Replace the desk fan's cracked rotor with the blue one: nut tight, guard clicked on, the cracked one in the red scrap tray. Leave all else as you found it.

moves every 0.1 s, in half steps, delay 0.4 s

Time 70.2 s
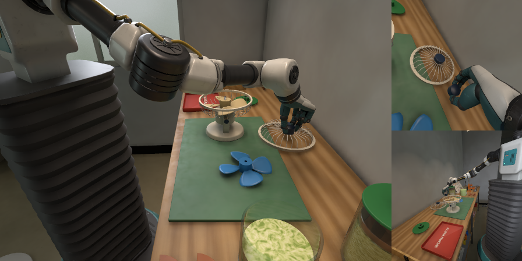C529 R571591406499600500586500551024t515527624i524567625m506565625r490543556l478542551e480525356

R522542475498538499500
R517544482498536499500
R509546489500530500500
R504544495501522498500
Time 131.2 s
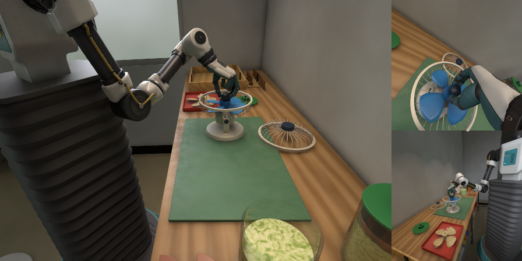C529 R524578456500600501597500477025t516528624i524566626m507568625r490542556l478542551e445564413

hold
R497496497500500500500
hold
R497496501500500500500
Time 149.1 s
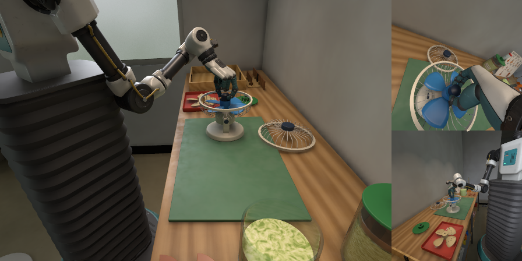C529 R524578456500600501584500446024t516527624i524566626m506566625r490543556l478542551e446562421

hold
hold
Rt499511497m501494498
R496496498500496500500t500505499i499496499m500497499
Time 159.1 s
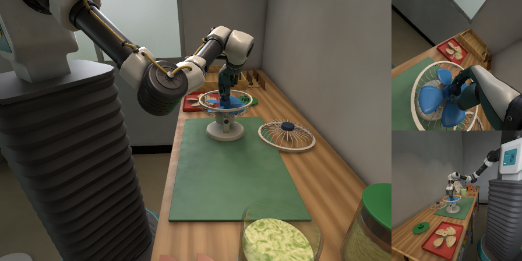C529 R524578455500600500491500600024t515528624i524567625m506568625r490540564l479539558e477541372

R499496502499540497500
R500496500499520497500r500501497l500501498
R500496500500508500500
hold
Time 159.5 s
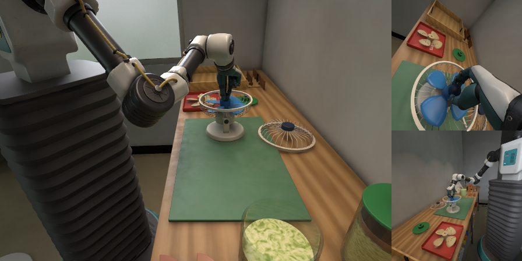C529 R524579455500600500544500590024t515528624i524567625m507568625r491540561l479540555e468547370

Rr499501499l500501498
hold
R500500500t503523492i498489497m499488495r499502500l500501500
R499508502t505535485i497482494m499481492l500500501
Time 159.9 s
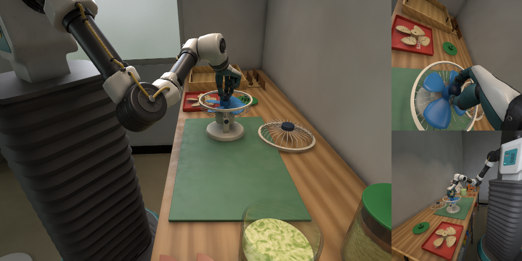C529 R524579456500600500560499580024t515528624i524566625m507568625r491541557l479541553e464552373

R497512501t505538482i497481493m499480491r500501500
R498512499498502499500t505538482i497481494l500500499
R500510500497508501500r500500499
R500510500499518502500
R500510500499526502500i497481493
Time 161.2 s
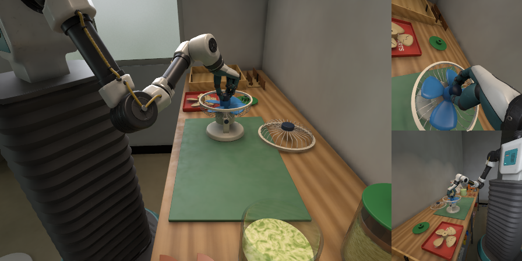C529 R523579456501600501581498559021t512529623i524564625m507567625r490543556l478542551e456560383

R502510496499512502500
R500510496497512503500
R499510497497512503500
R499510497497512501500
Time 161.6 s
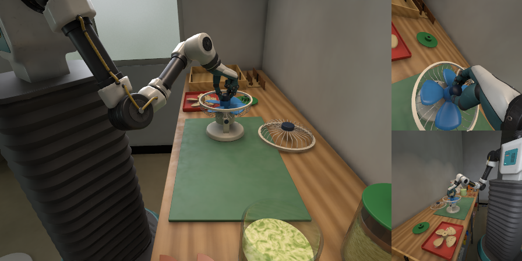C529 R523579456501600501591498543021t512529623i523564625m505567624r490543556l478542551e452563391

R499498502500496500500t512538482
hold
hold
hold
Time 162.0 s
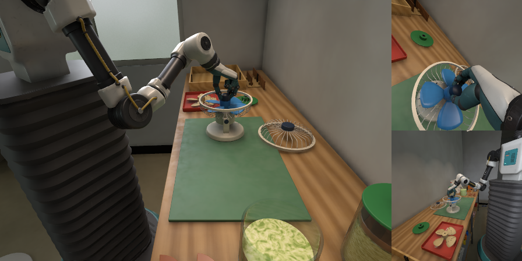C529 R523579456501600501594499535021t512529623i523564625m505567624r490543556l478542551e450564394

hold
R501506498500510500500
R502512496500518500500
R500512496497522501500
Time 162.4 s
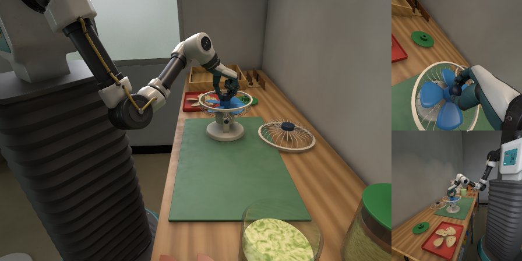C529 R524579456501600502593498537021t513529624i523564625m505567624r490543556l478542551e450563393

R502512496497522501500t513539482
R502512496499518502500
R500498500500498500500t515539481
hold
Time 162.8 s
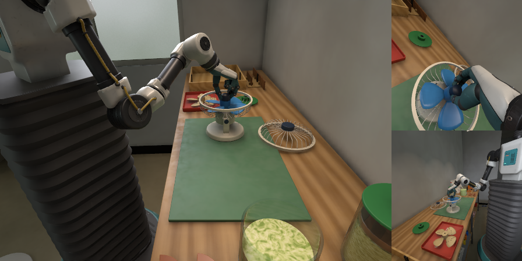C529 R524579456502600502595498532021t512529624i523563624m505567624r490543556l478542551e449564394

hold
hold
hold
Rt512532486i498486495m500483493
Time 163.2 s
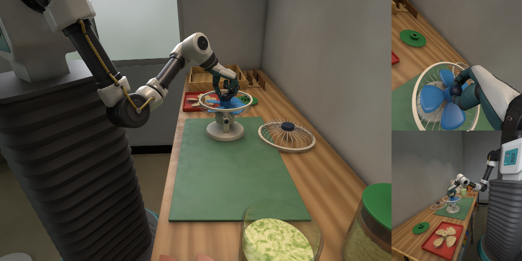C529 R524579457502600502597498525021t510529623i523563624m505567624r490543556l478542551e448565397

R498498499t505513497i499495499m500493498
R498498499500500500500t500499500i500501500m500501500
Rt500497500i500503500m500503500
Rt500496500i500504500m499504500
Rt502487500i500513500m500512500r500498503l500499501
Rt503488500i499514500m501509500r500498507l501498505
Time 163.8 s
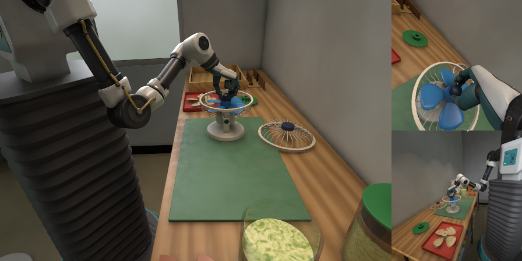C529 R524579456502600502596497527021t512529624i524563625m505567625r490543556l478542551e448564396

Rt503493500i500508500m501504500l501499504
Ri500501500m501499500r500500503l501499506
Rr500500502
Rr500500502l501499503
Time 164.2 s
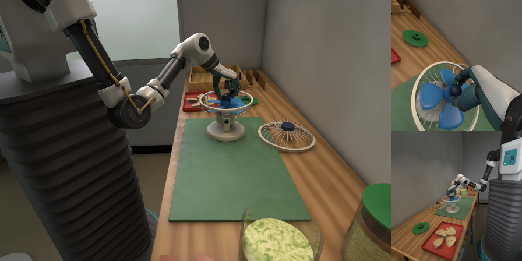C529 R524579456502600502596497527034t512523624i524570625m505574625r490542557l478542551e448564396

R498496504r500500502l500500502
Rr500500502l500500501
R498498504
hold
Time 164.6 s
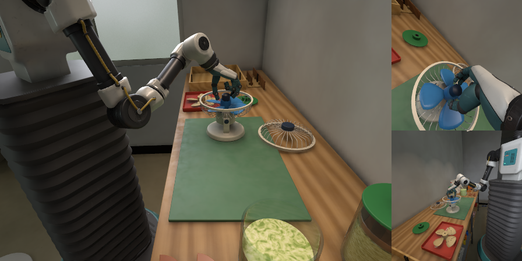C529 R524579456502600502596497527047t515516624i524578625m506578625r490541563l479540558e448564396

hold
hold
R498470499
R498442499498498499500
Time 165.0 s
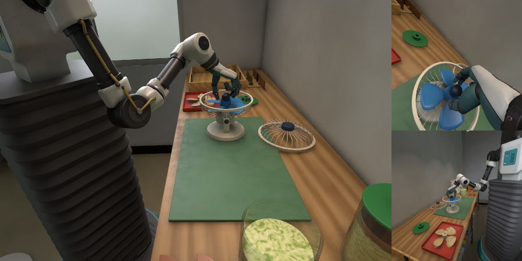C529 R524579457502600502596497527047t515516624i524577625m506578625r490541565l478539559e448565397

R510426498492486498500
R528428493482472496500
R555438486476460491500
R578454479473452487500
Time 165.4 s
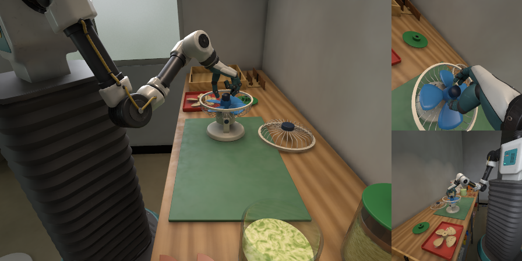C529 R524575457502600502596497527047t515516624i524577625m506578625r490541566l478539559e449564397

R591472474474448484500
R594488473476448480500
R591508474478448477500
R589526475479448475500
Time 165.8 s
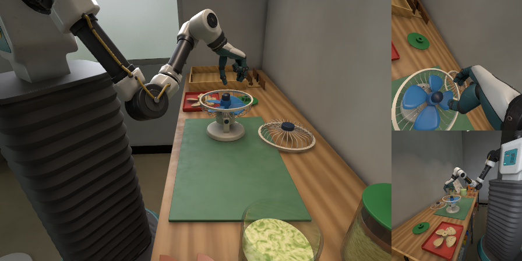C529 R533562454508599490588498548047t515516624i524577625m506578625r490541566l478539559e462559397

R582548474479446473500
R573566476483446470500
R554586479488446468500
R539596483491448467500
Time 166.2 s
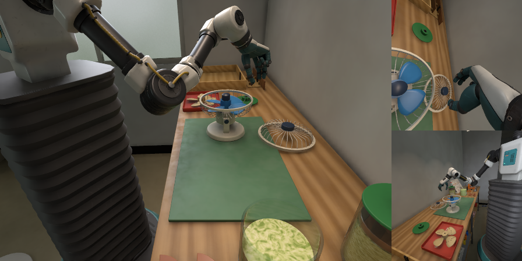C529 R554561448528594479563499578047t515516624i524577625m506578625r490541566l478539559e475548387

R522598486495452469500
R511594490495456472500
R502576492497464477500
R497554497499474484500
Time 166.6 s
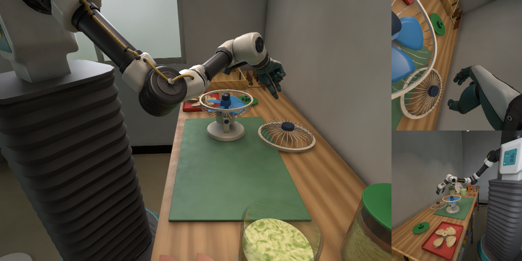C529 R569576443554583484529500596047t515516624i524577625m506578625r490541566l478539559e476545380

R498526499500486491500
R497508501
hold
hold
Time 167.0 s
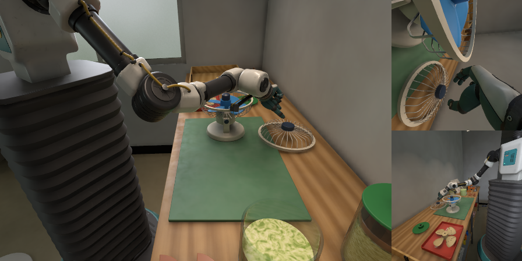C529 R573593441570571500500500600047t515516624i524577625m506578625r490541566l478539559e472548377

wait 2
Rt500498501i499504501m500495499
Rt500489502i497513502m499483489
Rt500479501i495522500m499470471
Rt500477498i494522497m500474460
Rt500484497i494514497m501485463
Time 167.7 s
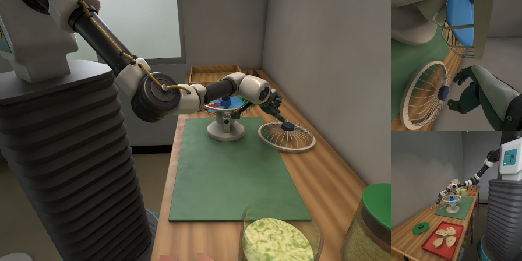C529 R573596442572569503496500600047t515516624i524577625m506578625r490541566l478539559e472548377

Rm501495482
Rm500498493
Rm500500497
R500498500t500510501i500495501
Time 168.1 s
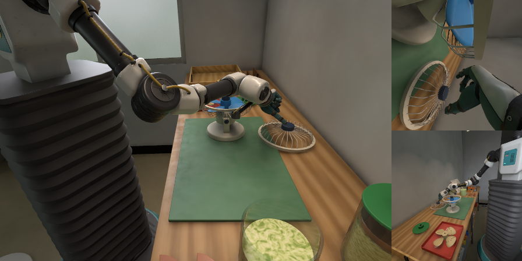C529 R573596442572569503496500600062t515496625i519599626m505548596r490541566l478539559e472548377

R511510501t500517501i500489501
R522524504t500515501i500486501
R526530505t500513500i500487500
R522528504t500507500i500488500
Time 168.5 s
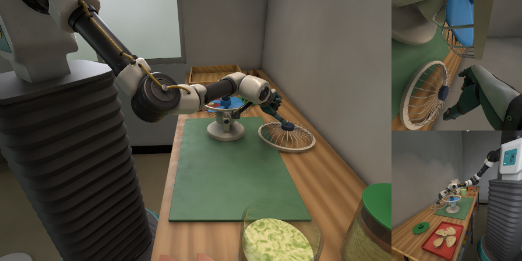C529 R573596442572569503496500600070t515489623i515605624m506543575r490541566l478539559e472548377

R519524502t500506500i500494500
R517520501i500498500
R514516502t500510500i500493500m500500498r500500499l501500499
R511512501t500499500i500499500m500500499r500500501l501500500
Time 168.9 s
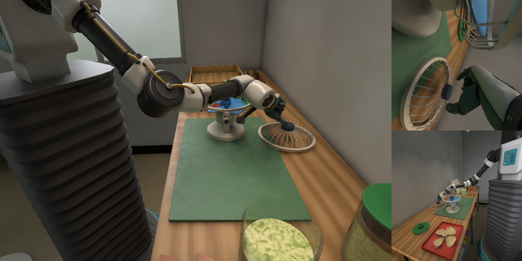C529 R578601442572569503496500600043t515508624i515588625m506543575r490541566l478539559e474548383

R504506500t501508499i501490499m500500499r500500499l500500499
R500498500t500496500i500502500m500500501r500500501l500500501
hold
hold
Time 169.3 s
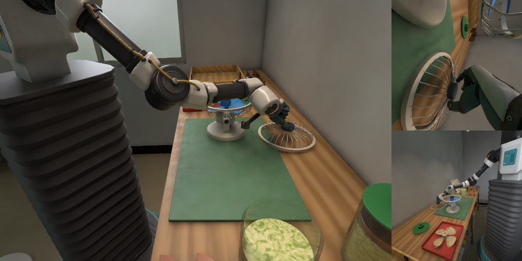C529 R582606442572569503496500600032t515515624i515580625m506543574r490541565l479539559e477547391

hold
hold
hold
hold
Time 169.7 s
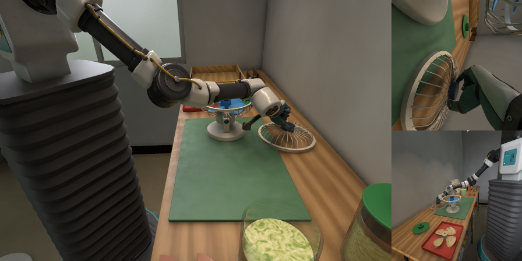C529 R583607442572569503496500600034t515513624i515581625m506543574r490540566l479539560e479546393

hold
R496494500
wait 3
Rt500506500i500495500
hold
Ri500495500
Rt500504500i500495500
Rt500504500i500499500
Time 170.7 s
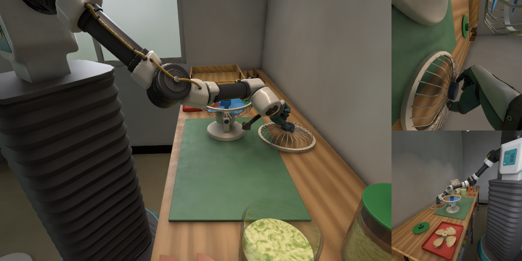C529 R582607442572569503496500600036t515512624i515582625m506543574r490541566l479539560e478546392

Rt500499500
Rt501510498i501489498m500500499r500500499l500500499
Rt501521495i502478495m500500497r500500497l500500497
Rt502528492i503472492l501500497
Rm500500497r500500497
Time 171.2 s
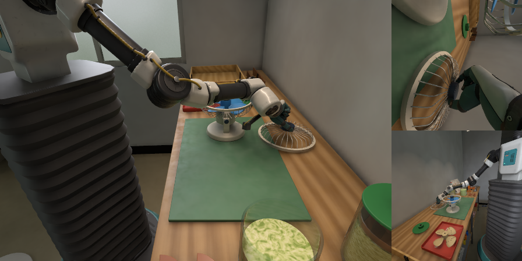C529 R582607442572569503496500600028t515518625i515577625m506543574r490541566l479539560e478546392

R496484500t503528492i504471492m500500497r500500497l501501498
R496462500m500500497l500500498
R498436499499500497500t502527492m500500497r500500497l500500498
R501412498t502528492m500500497l500500498
R500396500501502498500m500500497r500501497l500501498
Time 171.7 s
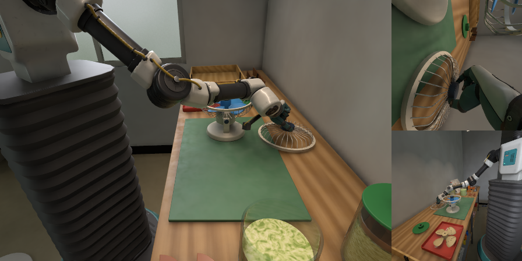C529 R582607442572569503496500600024t515520624i515575625m506543571r490540563l479539557e478546392

R497388501501504498500
R490384502m500500497r500501498l500501498
R480384504501502498500
R468388507501504498500m500501498r500501498l500501498
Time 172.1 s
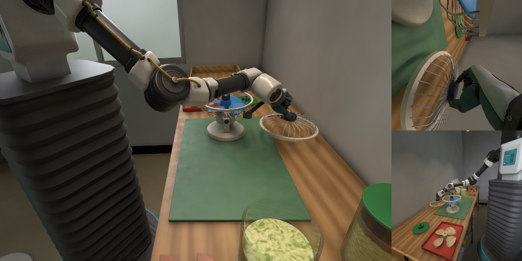C529 R583593442573569502496500600024t515520624i516575625m506544567r490540560l479540554e478545386

R456394510499504497500
R441404514499504497500
R424418518
R411436521501502498500
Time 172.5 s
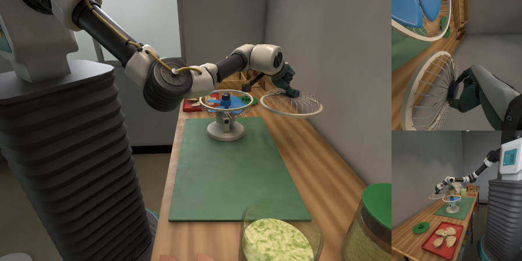C529 R580570442573568501499500600024t515520624i516575625m506544563r490541557l478541552e480540376

R399452524501504498500
R393474526
R390492529500502500500
R395508527500502500500
